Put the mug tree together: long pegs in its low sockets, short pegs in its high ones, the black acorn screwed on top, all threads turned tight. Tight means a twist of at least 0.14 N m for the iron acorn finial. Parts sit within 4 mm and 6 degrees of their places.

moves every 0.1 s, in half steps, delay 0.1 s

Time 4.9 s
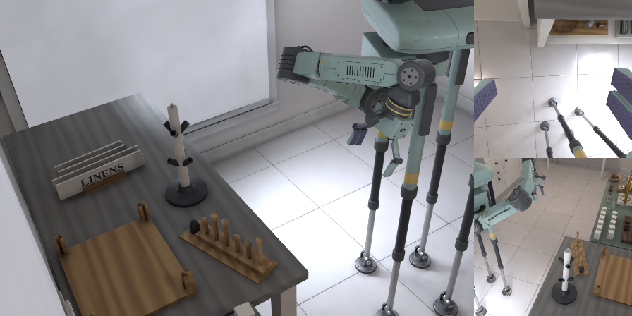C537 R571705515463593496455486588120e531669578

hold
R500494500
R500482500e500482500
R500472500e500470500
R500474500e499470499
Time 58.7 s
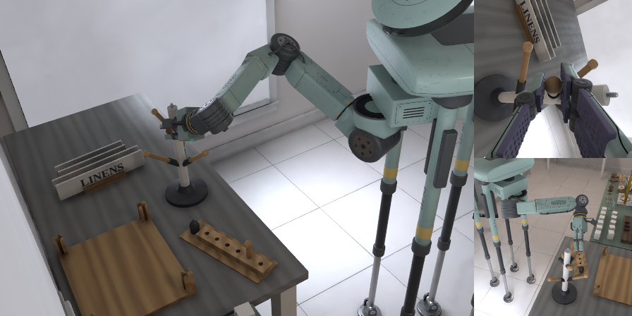C537 R440703559440553560498424565017e522669600

R500506508
R501504507
hold
hold
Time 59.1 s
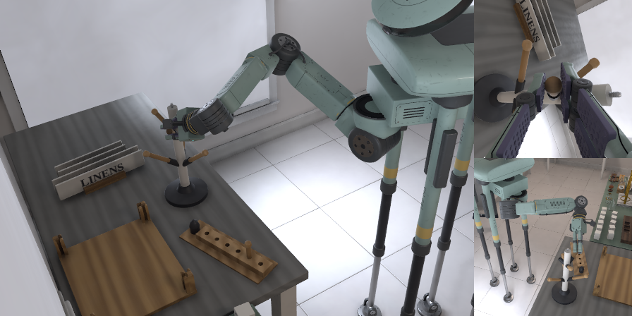C537 R440704560440553560498424565017e522670601

hold
hold
R499502501500500500510
hold
hold
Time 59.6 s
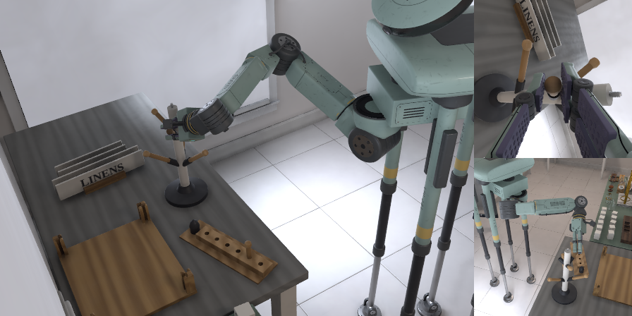C537 R440704560440553560498424565021e522670601

hold
R502496496
R510480478
R519466456497496500500
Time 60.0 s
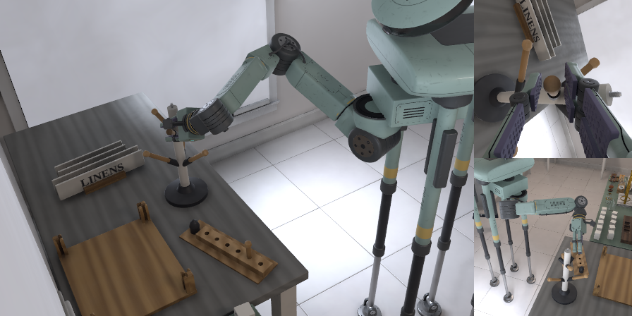C537 R440704560440553560498424565027e522670601

R530468441490486495500
R536482438485476489500
R543504443482472486500
R547522445481470488500
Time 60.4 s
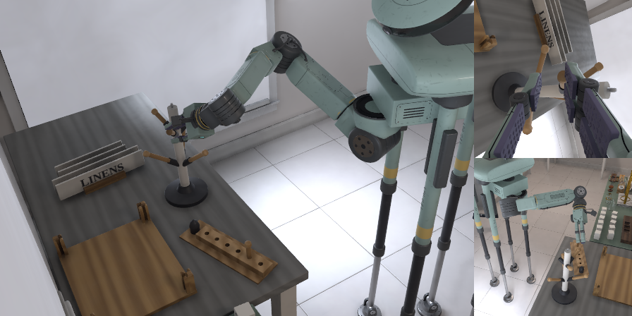C537 R447698547436561548486430570027e523668599

R548532449481470488500
R548538452480468486500
R549542456480470486500e499554538
R552546456480470486500
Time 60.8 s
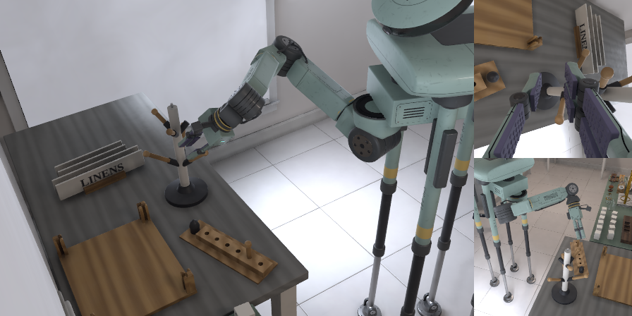C537 R457705536434572523463442573027e524674606

R551548458480470486500
R551548458480468486500
R549548459480468486500
R551548458480468486500
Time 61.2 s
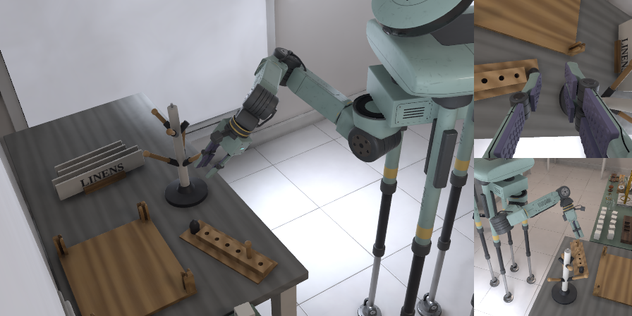C537 R468715527439579498442457570027e524686613

R550548460480470486500
R550548460480470486500
R548548460480470486500
R548548460480470486500
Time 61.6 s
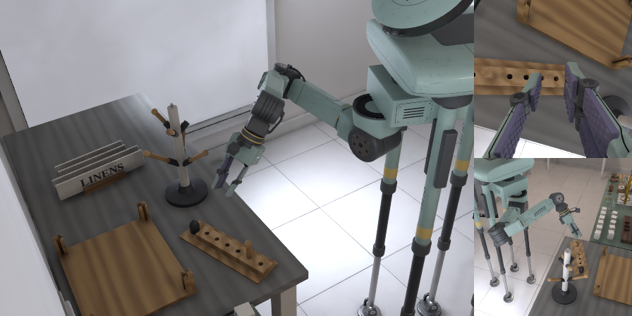C537 R479725518450582473424474560027e525701619

R548550460480468486500
R546552459480468486500
R539554460481470488500
R533554462481472488500
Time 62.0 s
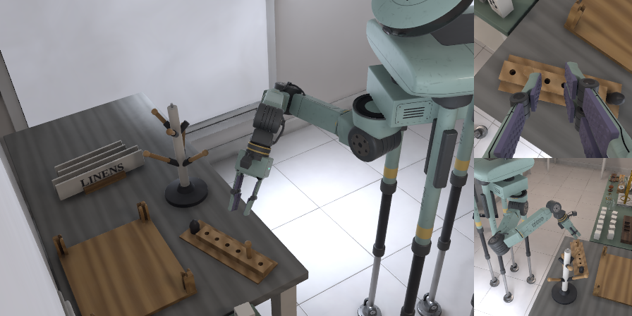C537 R488736509467581451410489543027e526719621

R520550469485476489500
R508544476488482492500
R504526486493490495500
R499508496
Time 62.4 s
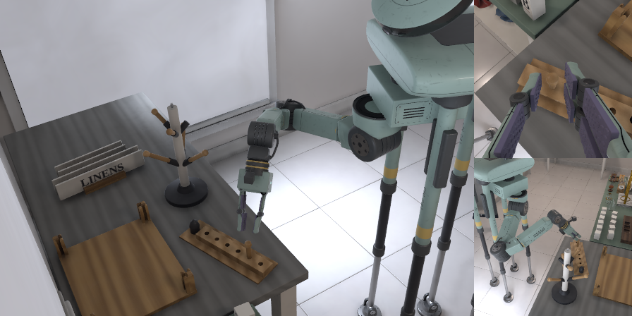C537 R492747503481577438404500529027e528735620

R500500500
R500500500500500500500
R500504500
R497518494
R495536486
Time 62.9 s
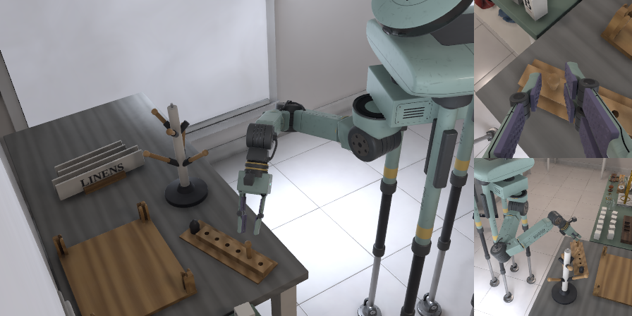C537 R492747503482576438404500528027e529736620

R495542483
R495542483
R496532487e498522489
R498522491
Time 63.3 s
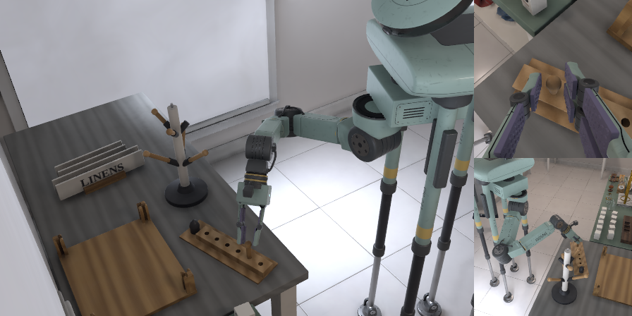C537 R491756500482576438404500528027e528740618

R499512496
hold
hold
hold
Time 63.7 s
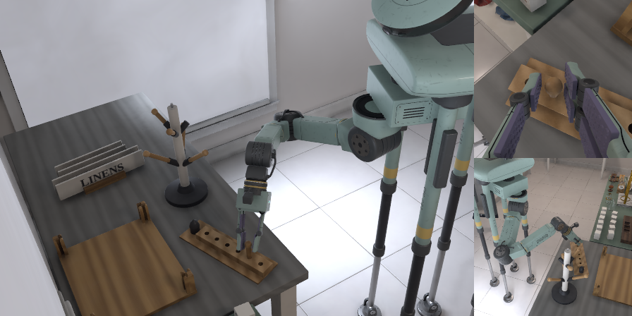C537 R491759498482576438404500528027e528743617

R500500500500500500487
hold
hold
hold
hold
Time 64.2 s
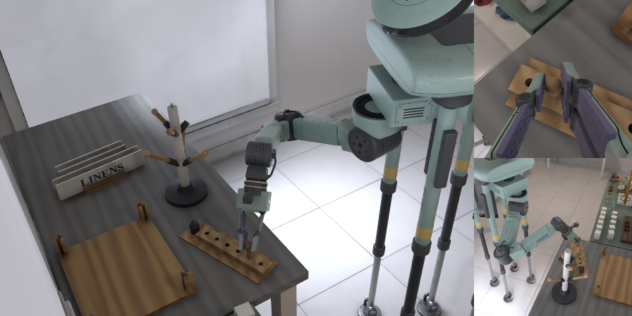C537 R491759498482576438404500528017e528743617

hold
R500484500
R500454500
R498430510498500504500
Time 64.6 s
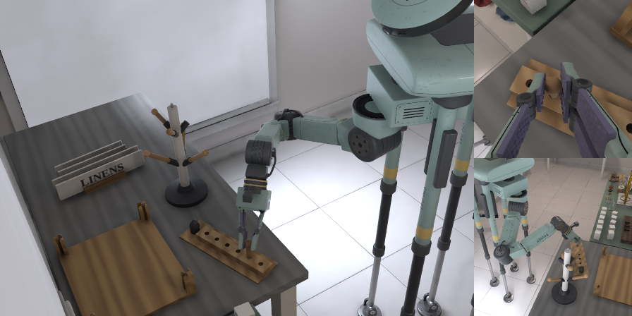C537 R491756498482576438404500528017e528742617

R495416531497498511500
R490418555495496518500
R486424574492494521500
R484436584490494522500
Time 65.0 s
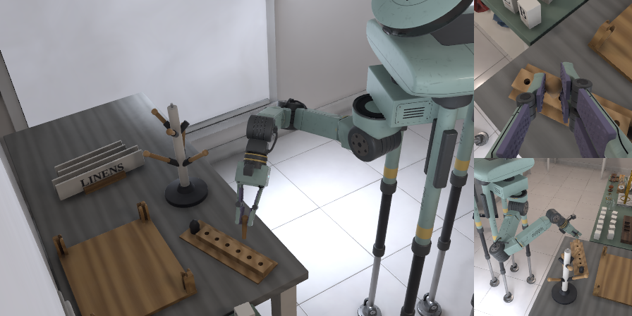C537 R489739507476573436404491527017e530735621

R484442590490496522500
R482446591490496522500
R481446592492496524500
R481448592492496524500
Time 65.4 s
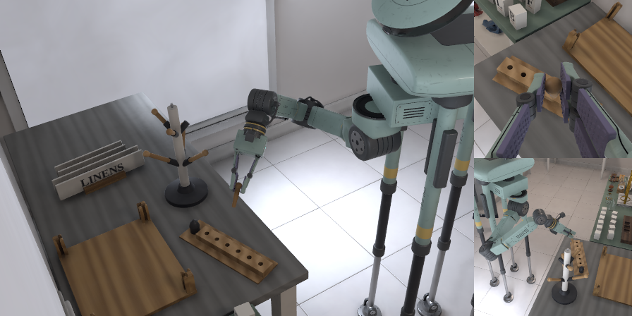C537 R486726526467563430406477525017e545740629

R481448592492496521500
R479450594492494521500
R479452594492494521500
R478452595492496524500
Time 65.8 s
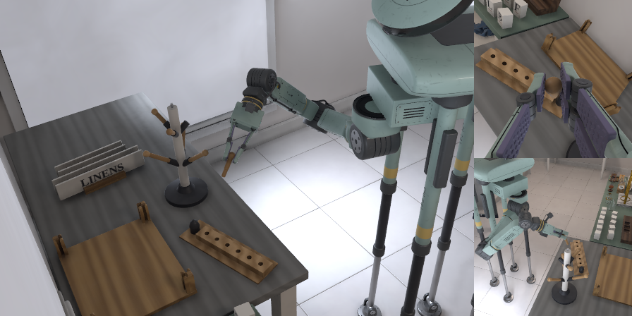C537 R482715546460552425410464523017e557746632

R476452596492496524500
R476454594492496521500
R472456592492496521500
R468458593492496521500
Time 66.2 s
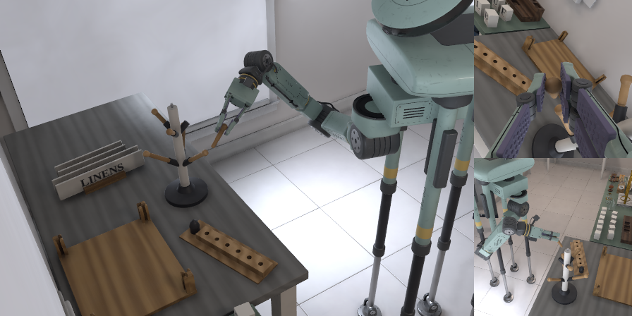C537 R477705567455540421416450523017e561749632

R465460593492496521500
R461470586492496521500
R456482571493498519500
R455498546495498515500
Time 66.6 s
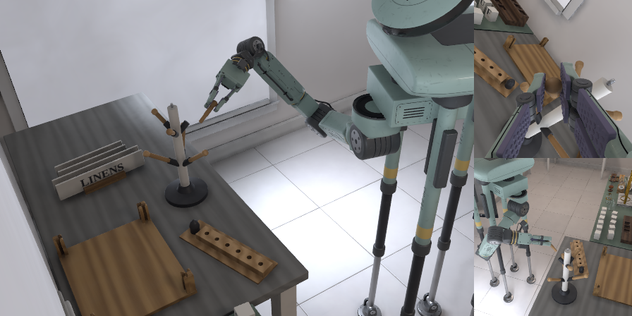C537 R470697586452528417424439523017e558749631

R461512516497500508500
R473516500498500504500
R489508497
hold
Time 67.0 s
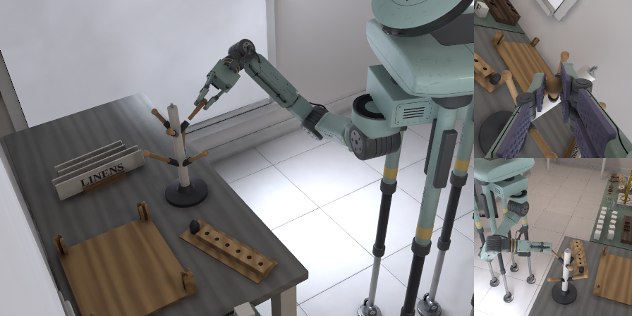C537 R463699590452523416428435524017e554750629

R500500497500502500500
hold
R500500500
R500500500
R496504498500498500500
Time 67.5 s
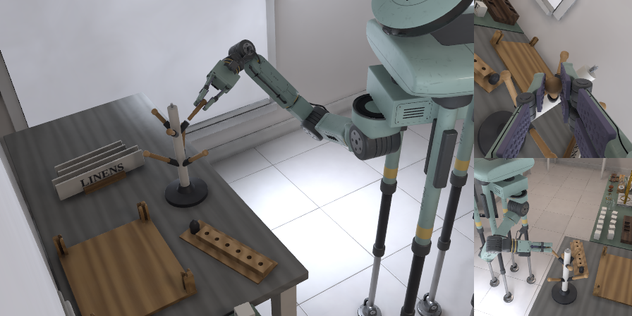C537 R463699590451523416428435525017e554750629

R493506495
R493506495
R495506497
R493506498
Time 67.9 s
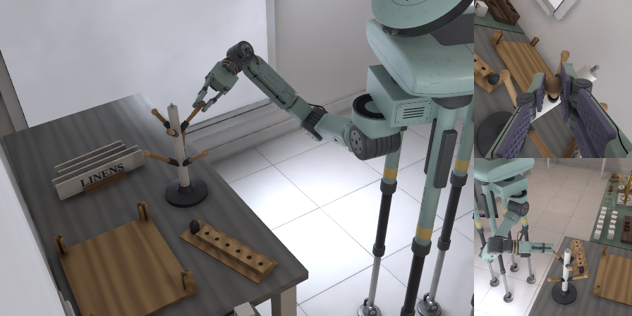C537 R462700589452523416428435524017e554751629

R492508497
R493508495
R493506495
R493506498
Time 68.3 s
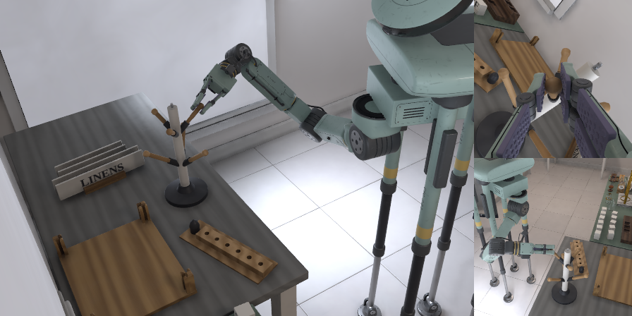C537 R460702588452523416428435524017e553751628

R493506498
R493506495
R493506495
R493506495
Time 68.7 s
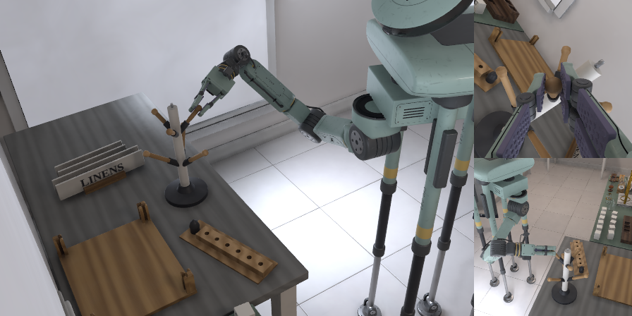C537 R459703588452523416428435524017e552752628

R493506498
R493506498
R495506497
hold
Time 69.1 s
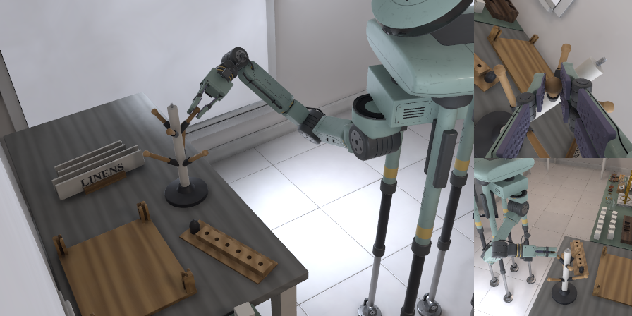C537 R457704587452523416428435524017e552752627

hold
R499502499500500500527
hold
hold
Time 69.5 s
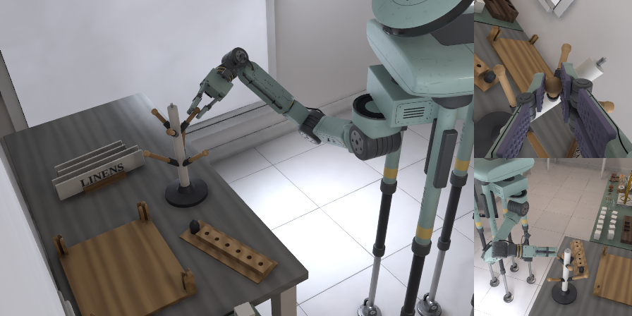C537 R457704587451523416428435524019e552753627

hold
hold
hold
hold
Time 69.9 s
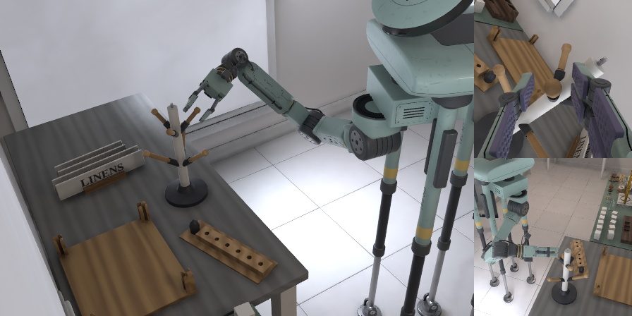C537 R457704587451523416428435524044e552753627

hold
R509492510
R527480527
R542466529503506492500
R552458513508514482500
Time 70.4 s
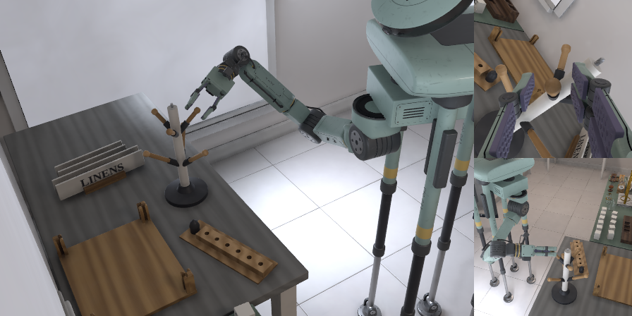C537 R460703589451523416428435524044e553752628

R548462481513520475500
R537478451513520472500
R521498433513520472500
R510514430511522474500
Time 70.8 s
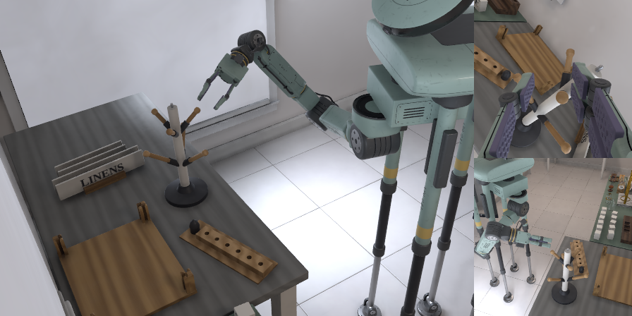C537 R469695586446538425421446529044e560742634

R501528429511522474500
R494538433513520472500
R488542436513520472500
R485546438513522472500
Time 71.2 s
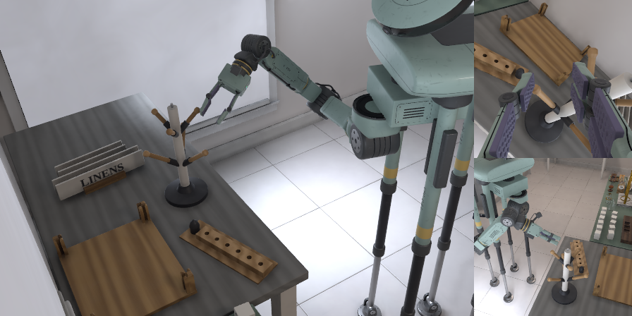C537 R470701572444555438417459538044e560733637

R485550444511522474500
R483552448511522474500
R482554449513522472500
R480554451513522472500
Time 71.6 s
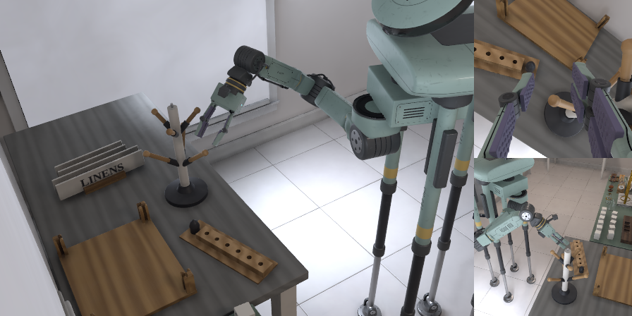C537 R466711559448571452417472548044e553721636

R478556455513522472500
R478556458514522474500
R480556459514522474500
R480556459513522472500
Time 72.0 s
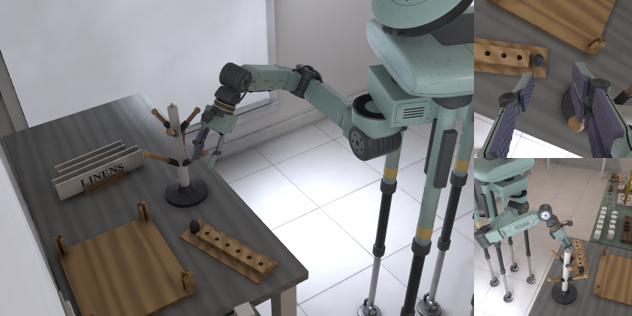C537 R461723549458585468421483559044e541709631

R478556463511520474500
R478560463513522472500
R478562466514522474500
R479560468513522475500
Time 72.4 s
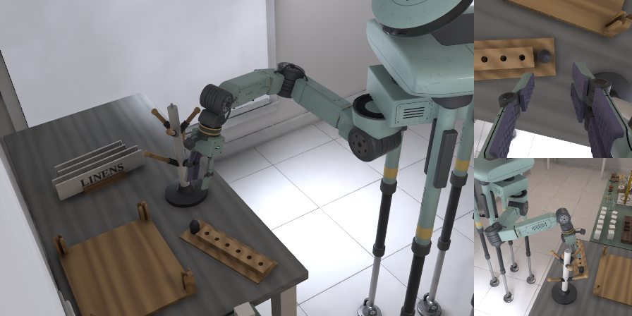C537 R457736541473595482430493571044e526702621

R480560469511522474500
R480560472513520475500
R484558476513518475500
R489552485510516481500
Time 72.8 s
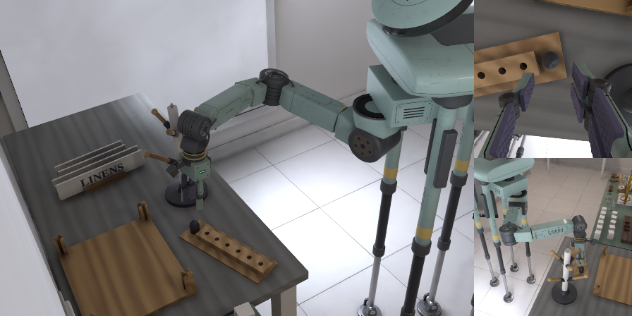C537 R452749534490599495441499581044e514701608

R493538493505536488500
R497518497502574496500
R500502500500602500500e500498500
R501498501500610500500
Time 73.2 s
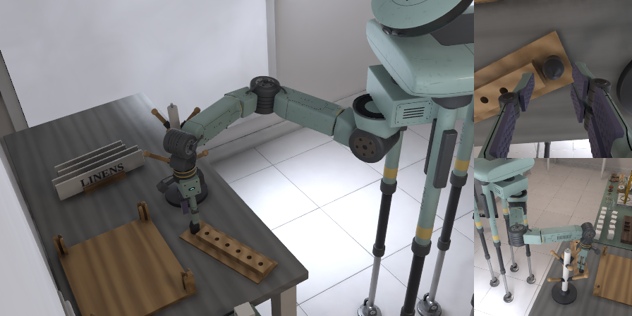C537 R451757532500600500469500595044e509702601

R500500500500614500500
R500500500500612500500
R500500500500590500500
R500500500500544500500
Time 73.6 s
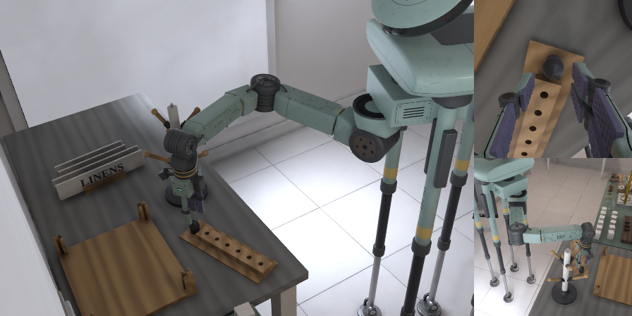C537 R451757532500600500548500588044e509701601

R500500500500512500500
hold
hold
R500514500
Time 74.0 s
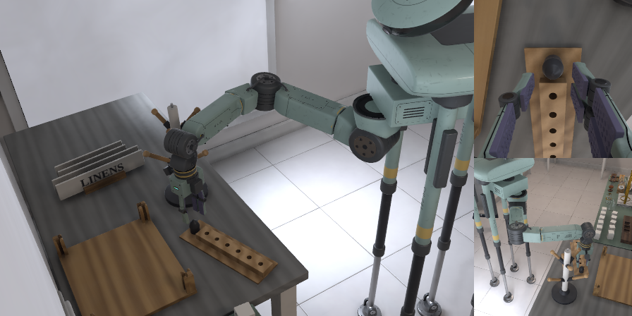C537 R451757532500600500565500576044e509700601

R500530500
R499542501
R499544501
R500538500
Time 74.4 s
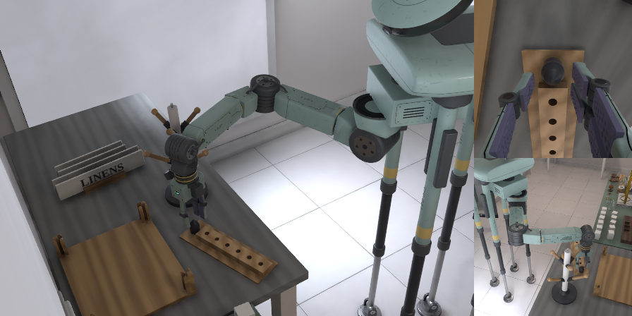C537 R451763532500600500565500576044e509702601

R500534500
R500524500
R500516500
R500510500
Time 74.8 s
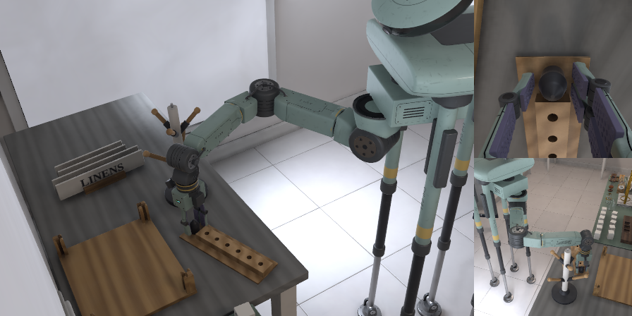C537 R451770532500600500565500576044e509706602

hold
hold
hold
R500500500500500500460
R500500500500500500460
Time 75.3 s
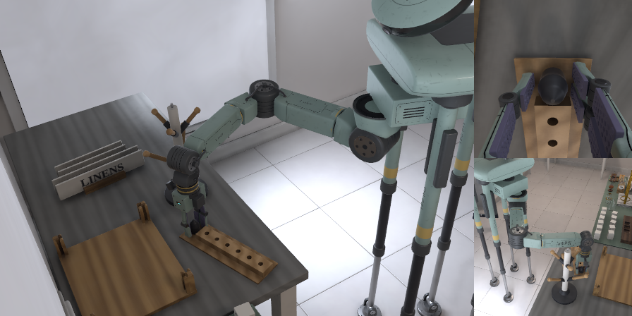C537 R450771532500600500565500576044e508706602

R500500500500500500460
R500500500500500500460
hold
hold
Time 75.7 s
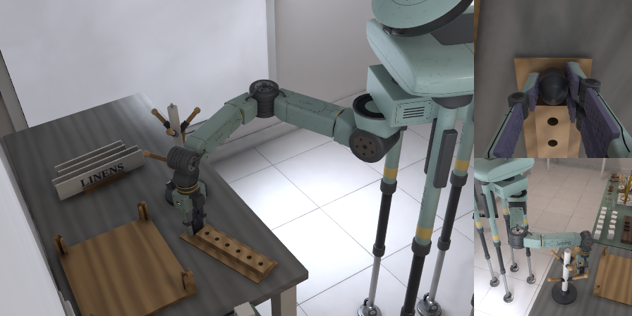C537 R450771532500600500565500576029e508706602

hold
hold
R500484500
R501456501500498500500
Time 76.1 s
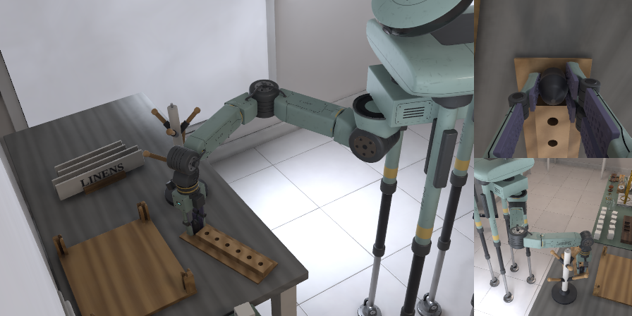C537 R451771532500600500565500576029e508706602

R504428504501490501500
R507414507501478501500e508464503
R512406513500470500500e512466508
R516408521500468500500
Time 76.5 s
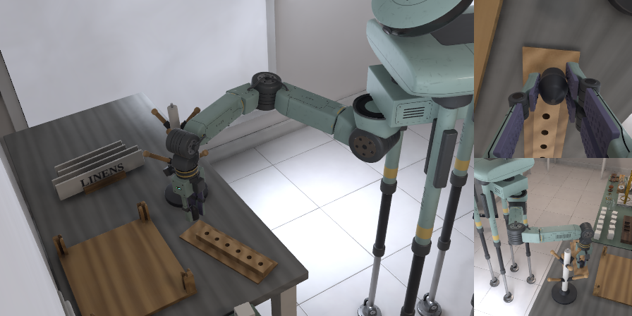C537 R452755533499600500556500583029e510700602

R518410527500466500500
R520410531501466499500
R519412534501466499500
R519412539500468500500
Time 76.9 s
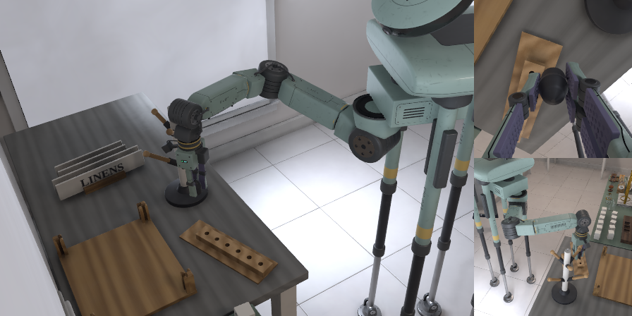C537 R456736539499600500533500594029e514692606

R518416541500468500500
R516416542501468499500
R513416545501466499500
R509416549500466500500e526462509
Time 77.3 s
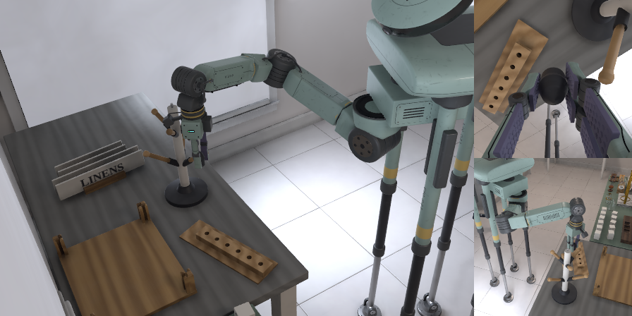C537 R459717548499600500510500600029e520685609

R504418553500468500500e531452505
R500420554500468500500e524458500
R491422556500468500500
R481426560501468499500
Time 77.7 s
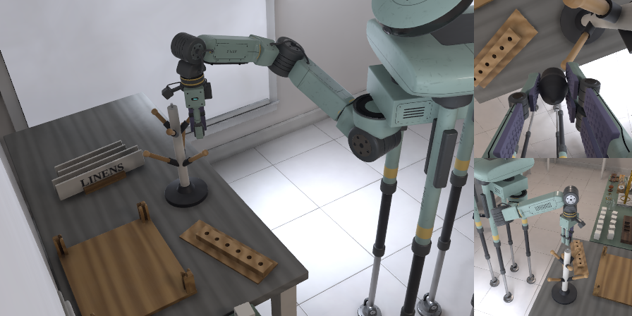C537 R460700560499600499485500599029e526677610

R470434562503466500500e506460476
R455442561501466501500e506450465
R446456556501470501500e495456456
R438476545501472501500e479472449
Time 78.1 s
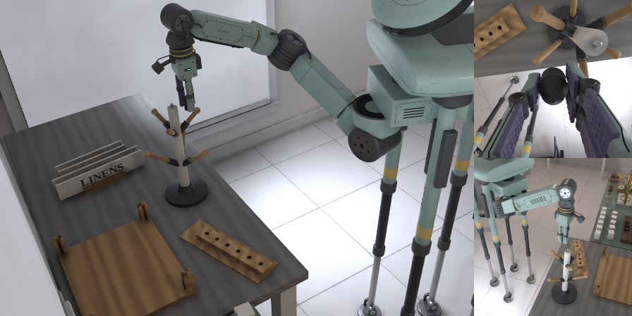C537 R453686573500600499462501592029e527669605

R439492531501480501500e472486450
R451502517503490503500
R466504507503496503500
hold
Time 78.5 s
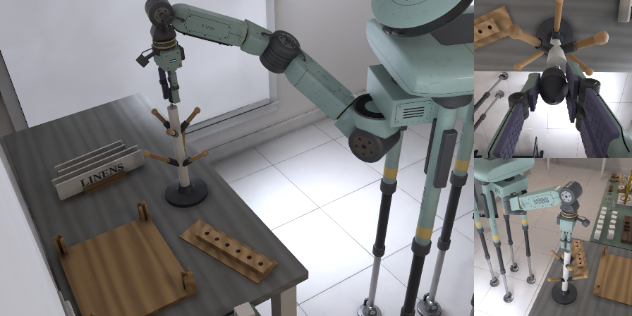C537 R442684579499600500451500587029e521665595

hold
hold
hold
R500502500
R500504500500500497500
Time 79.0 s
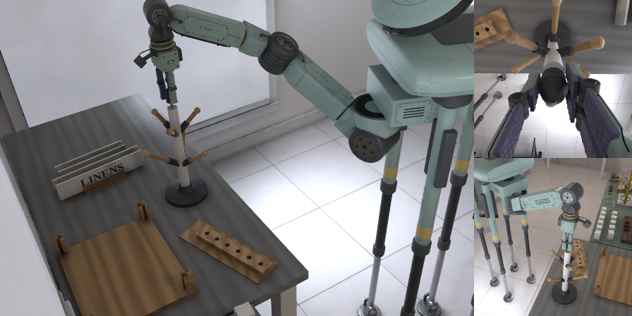C537 R441685579499600500450499587029e520665594

R500506500
R499508499
R499510501
R500508500
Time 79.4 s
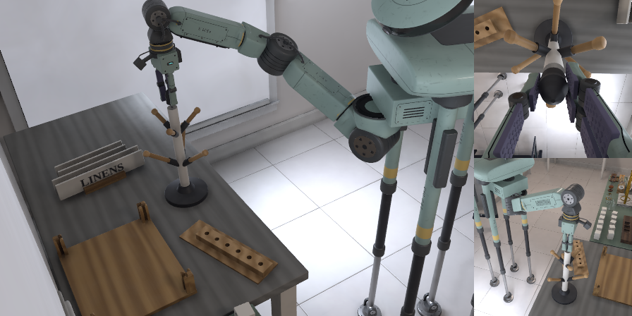C537 R441686579500600500450500587029e519666594

R500508500
R500508500
R500510500
R500508500
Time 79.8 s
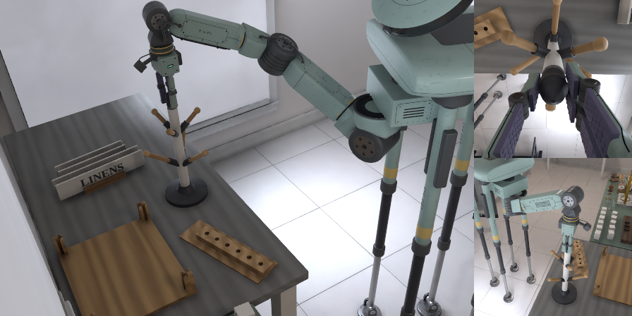C537 R441688579500600500450500587029e520667595

R500506500
R500498500
hold
hold
